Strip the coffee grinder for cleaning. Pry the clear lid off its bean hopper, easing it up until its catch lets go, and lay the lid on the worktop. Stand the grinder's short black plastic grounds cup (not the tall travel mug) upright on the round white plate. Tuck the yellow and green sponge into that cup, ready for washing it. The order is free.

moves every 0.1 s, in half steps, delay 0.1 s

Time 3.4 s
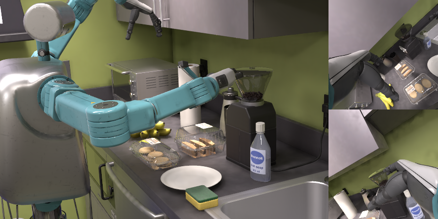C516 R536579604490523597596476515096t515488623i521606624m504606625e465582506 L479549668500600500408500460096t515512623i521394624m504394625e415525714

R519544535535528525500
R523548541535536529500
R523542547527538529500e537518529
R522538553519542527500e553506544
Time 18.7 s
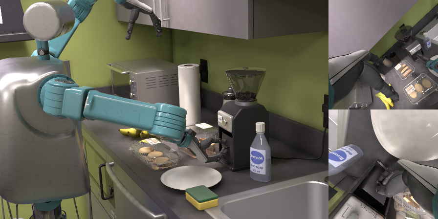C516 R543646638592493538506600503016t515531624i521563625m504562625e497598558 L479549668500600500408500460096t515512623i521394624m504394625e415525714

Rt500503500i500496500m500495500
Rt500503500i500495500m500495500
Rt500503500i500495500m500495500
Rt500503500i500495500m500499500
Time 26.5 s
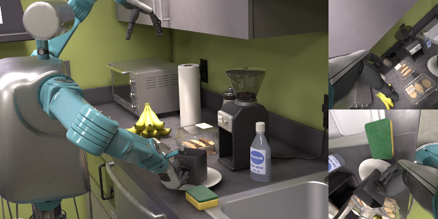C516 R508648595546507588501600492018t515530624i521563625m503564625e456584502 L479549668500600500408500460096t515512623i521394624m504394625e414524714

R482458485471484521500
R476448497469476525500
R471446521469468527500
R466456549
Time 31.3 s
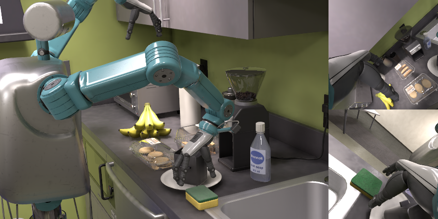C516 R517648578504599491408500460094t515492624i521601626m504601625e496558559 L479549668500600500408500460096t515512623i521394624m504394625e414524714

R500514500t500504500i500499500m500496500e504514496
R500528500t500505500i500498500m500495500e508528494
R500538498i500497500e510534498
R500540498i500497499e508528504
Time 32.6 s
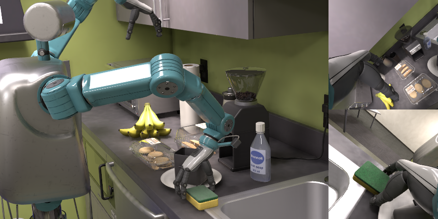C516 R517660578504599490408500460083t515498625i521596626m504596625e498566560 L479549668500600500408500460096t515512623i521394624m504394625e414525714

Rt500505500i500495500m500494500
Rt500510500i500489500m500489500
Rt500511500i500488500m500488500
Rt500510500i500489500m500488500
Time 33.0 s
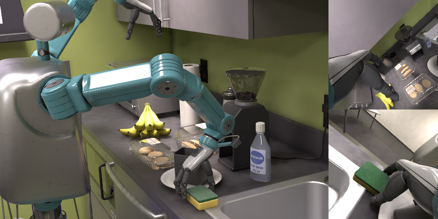C516 R517660578504599490408500460074t515502625i521591626m504591625e498567560 L479549668500600500408500460096t515512623i521394624m504394625e414525714

Rt500510500i500489500m500488500
Rt500510500i500489500m500490500
Rt500510500i500495500m500495500
Rt500498500i500495500m500496500
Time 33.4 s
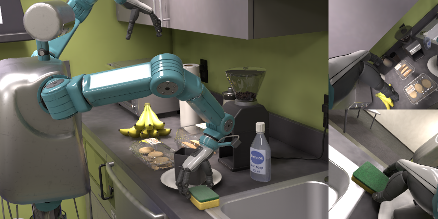C516 R517660578504599490408500460053t515511625i521579626m504578625e498567560 L479549668500600500408500460096t515512623i521394624m504394625e414525714

Rt500508499i500493499m500496499
Rt501518497i499486497m500492498
Rt502529495i499482496m500490497
Rt502528494i499483496m500490497
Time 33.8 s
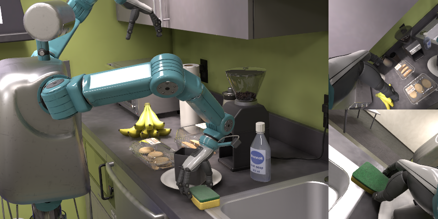C516 R517660578504599490408500460046t515514624i521574625m504574625e498567560 L479549668500600500408500460096t515512623i521394624m504394625e414525714

Ri500485497m500490498
Rt501513497i500489498m500493499
Rt500506499i500493499m500495500
Rt500502500i500495499m500497500
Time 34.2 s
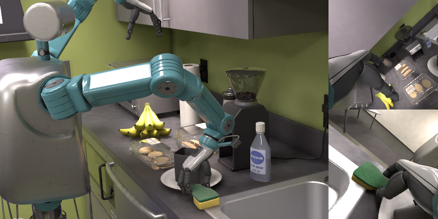C516 R517660578504599490408500460024t516527623i521566624m504567624e498567560 L479549668500600500408500460096t515512623i521394624m504394625e414525714

Rt500502500i500496499m500497500
Rt500502500i500496500m500497500
Rt500503500i500497500m500498500
Rt500503500i500497500
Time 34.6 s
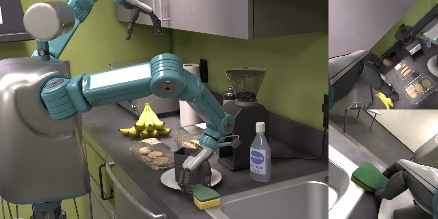C516 R517660578504599490408500460032t515520624i521568625m504567625e498567560 L479549668500600500408500460096t515512623i521394624m504394625e414525714

Rt500503500m500498500
hold
Ri500497500
R500496500t501505499
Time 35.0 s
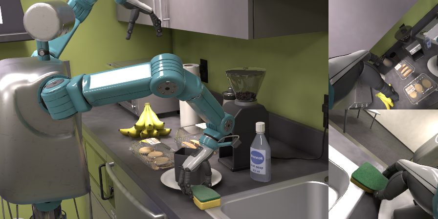C516 R517660578504599490408500460037t514517625i521569626m504568626e498567560 L479549668500600500408500460096t515512623i521394624m504394625e414525714

R500486500i500497499
R498472502502500500500
R498454506510506498500
R498440510522512495500t500506500
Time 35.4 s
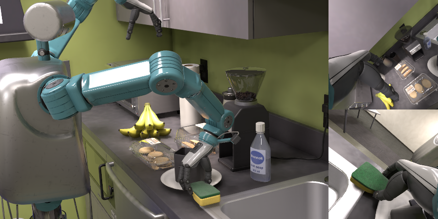C516 R516655579505600491408501460039t515515624i521570626m504568626e498564559 L479549668500600500408500460096t515512623i521394624m504394625e414525714

R497438516534518495500
R495442520542524495500
R495442522544526493500
R495440524546526491500
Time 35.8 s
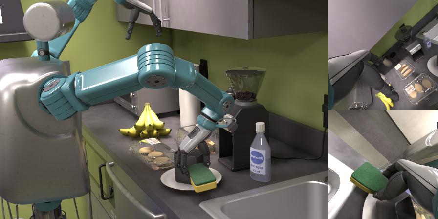C516 R516643583510598516404513476039t515515625i521570626m504568626e492557546 L479549668500600500408500460096t515512623i521394624m504394625e414525714

R495440526546526493500
R495442526546526493500
R495444524546526493500m500498499
R493446524548524493500e450544422
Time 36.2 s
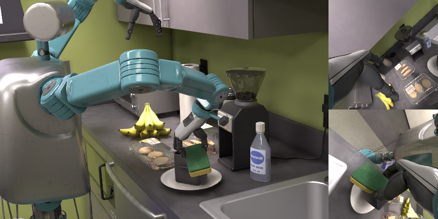C516 R515630590522587544403524501039t515515625i521570626m504568626e483557528 L479549668500600500408500460096t515512623i521394624m504394625e414525714

R493450526548524493500
R493454526546526493500
R493460528546526493500
R493468528548526492500
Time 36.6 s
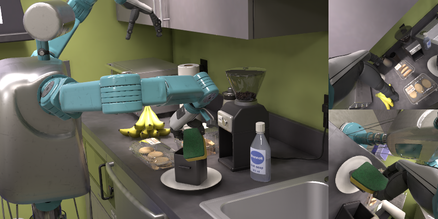C516 R514618596537567565407525527040t515515625i521570626m504568626e472567513 L479549668500600500408500460096t515512623i521394624m504394625e414525714

R493476528548526491500
R493484528546526491500
R493492530546524491500
R493500530546524493500
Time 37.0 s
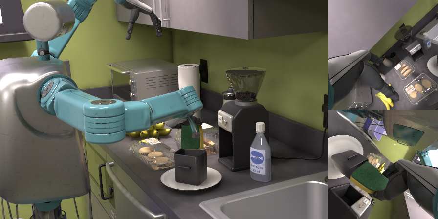C516 R514613603554540574416517552040t515515625i521570626m504568626e463580505 L479549668500600500408500460096t515512623i521394624m504394625e414525714

R495510528544522493500
R495516524538520493500
R497516518528516495500
R498512512518510497500
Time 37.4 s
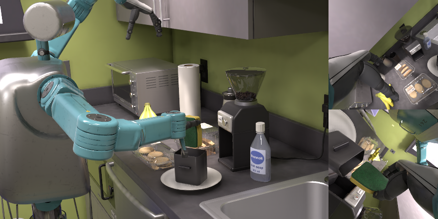C516 R513613608567515573426503567040t515515625i521570626m504568626e457588502 L479549668500600500408500460096t515512623i521394624m504394625e414525714

R500508506508506498500
hold
hold
hold
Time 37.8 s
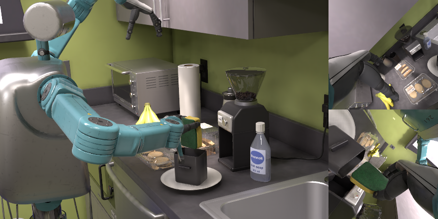C516 R513615609570510571429500570040t515515625i521570626m504568626e457590503 L479549668500600500408500460096t515512623i521394624m504394625e414525714

R494510500
R490520502
R494530502498500502500e508496504
R500538502
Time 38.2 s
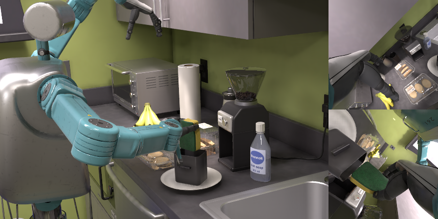C516 R512617610570511571429500570040t515515625i521570626m504568626e457591503 L479549668500600500408500460096t515512623i521394624m504394625e414525714

R502546500496500504500
R504546500496500504500
R504546502496500504500
R504544502496500504500
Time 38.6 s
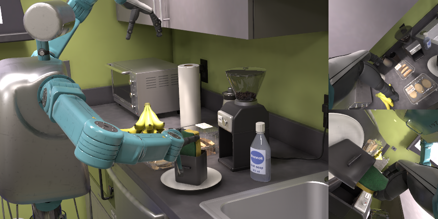C516 R512627610569514571429500570040t515515625i521570626m504568626e459593504 L479549668500600500408500460096t515512623i521394624m504394625e414525714

R502538502496500504500
R502528500
R502516500498500502500
hold
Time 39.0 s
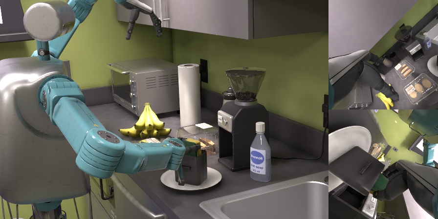C516 R513634610569517570429500570040t515515625i521570626m504568626e459599505 L479549668500600500408500460096t515512623i521394624m504394625e414525714

hold
hold
Rt500506500i500497500
R500498500t500498501i500506502m500507502
Rt500484501i500523502m500525502
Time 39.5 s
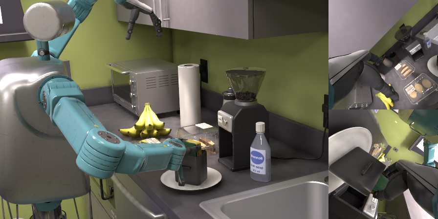C516 R513634610569518570429500570041t515514625i521571626m504568626e459599505 L479549668500600500408500460096t515512623i521394624m504394625e414525714

Rt501478499i500529499m501532500
Rt501477496i499525496m501527498
Rt501486497i500515496m501518497
Rt500494498
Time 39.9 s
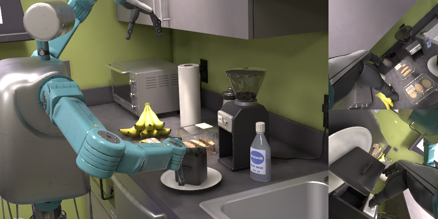C516 R513634610569518570429500570093t515491624i521598627m504601626e459599505 L479549668500600500408500460096t515512623i521394624m504394625e414525714

Rm500504499
hold
R500498500
hold
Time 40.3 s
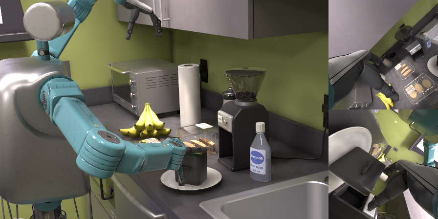C516 R513634610569518570429500570096t515488623i521604625m504607625e459599505 L479549668500600500408500460096t515512623i521394624m504394625e414525714

hold
R500496500
R500484500
R502470502
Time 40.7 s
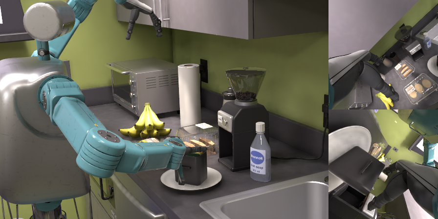C516 R513633610569518570429500570096t515488623i521604625m504607625e459599505 L479549668500600500408500460096t515512623i521394624m504394625e414525714

R516456513500502500500
R535444527500504500500
R555444540498508500500
R570446550498512502500e549526538
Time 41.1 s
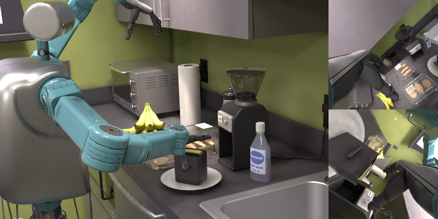C516 R518624614570518569430500572096t515488623i521604625m504607625e462596506 L479549668500600500408500460096t515512623i521394624m504394625e414525714

R576442556500512502500e558528550
R578440556500512502500e564510556
R578442558498512502500
R578446558498514502500
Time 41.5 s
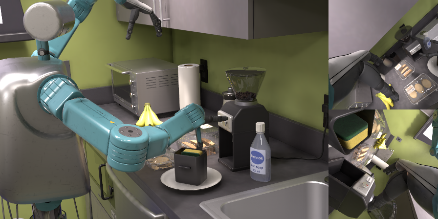C516 R534612625576519562436500577096t515488623i521604625m504607625e473600516 L479549668500600500408500460096t515512623i521394624m504394625e414525714

R574452556498512502500
R566458550500510500500
R549470538500508500500
R533482525500506502500
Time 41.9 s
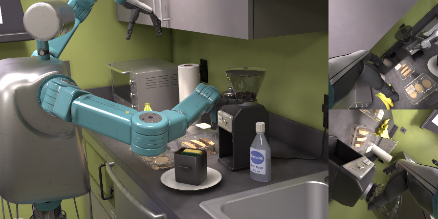C516 R549602636580520556443500582096t515488623i521604625m504607625e486596529 L479549668500600500408500460096t515512623i521394624m504394625e414525714

R516490511500504502500
R506496504
hold
hold
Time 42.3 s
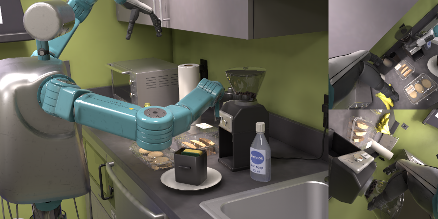C516 R552600639581521554445500583096t515488623i521604625m504607625e489594533 L479549668500600500408500460096t515512623i521394624m504394625e414525714

hold
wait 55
R512504508t500509501i500496500m500495500
R526508515t500510501i500495500m500490500
R539512525t500509501m500489500
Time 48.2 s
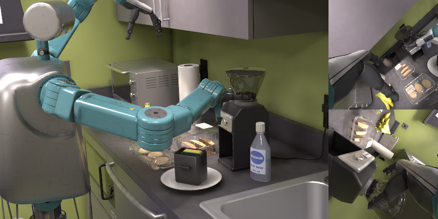C516 R554601640581521554444500583096t515492624i521601626m504604625e490595534 L479549668500600500408500460096t515512623i521394624m504394625e414525714

R545512529m500494500
R549514530m500497500
R549514528i500504498
R543512525t500503500i500507498
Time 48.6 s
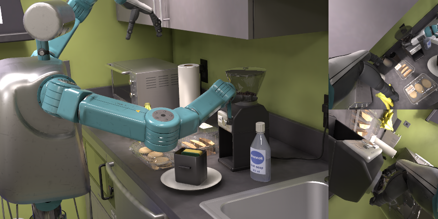C516 R564604646581521555444500583082t515498624i521595627m504596625e493599544 L479549668500600500408500460096t515512623i521394624m504394625e414525714

R533508519t500509501i500503499m500497500
R518504511t500500501i500503498m499500500
Rt500498500i500500499
Ri501499497m500501500
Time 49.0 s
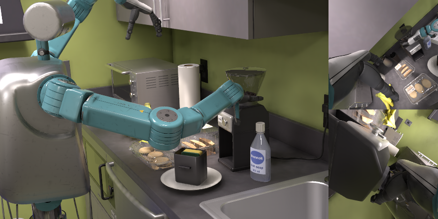C516 R569605650581521555444500583078t515502625i521596627m504594625e495601553 L479549668500600500408500460096t515512623i521394624m504394625e414525714

Ri501500496
Ri501501495
Ri500501499
hold
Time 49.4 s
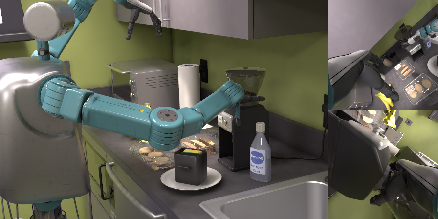C516 R569605649581521554445500583081t515499624i522596623m504595625e496601553 L479549668500600500408500460096t515512623i521394624m504394625e414525714

Ri500499502
hold
R500498500
hold
hold
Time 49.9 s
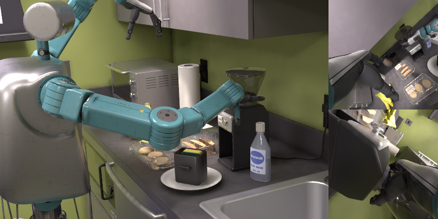C516 R569605649581521554445500583081t515499624i521595625m504595625e496601553 L479549668500600500408500460096t515512623i521394624m504394625e414525714

hold
Rt500506500i500493500m500494500
Rt500511500i500487500m500488500
Rt500512500i500486500m500488500
Rt500512500i500487500m500488500
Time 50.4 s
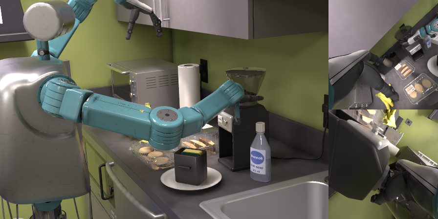C516 R569605649581521554445500583066t515506624i521586625m504587625e496601553 L479549668500600500408500460096t515512623i521394624m504394625e414525714

Rt500511500i500500501m500488500
Rt500499500i500499500m500499500
Rt500508500i500492500m500500499
Rt501517498i499484498m500496498
